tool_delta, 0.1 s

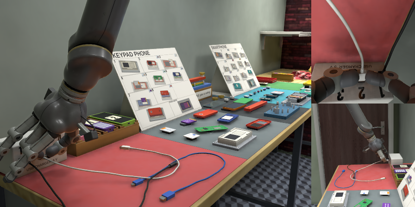R -262 289 709, -47 86 19, -55 -12 -83, 8, tips 0 -18 159, 30 99 174, 0 13 161, -30 97 175. Camera 1161, 0 22 98, 100 -1 0

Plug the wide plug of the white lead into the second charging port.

R497500502500500500492t500516490i500496502m500475483r500498501
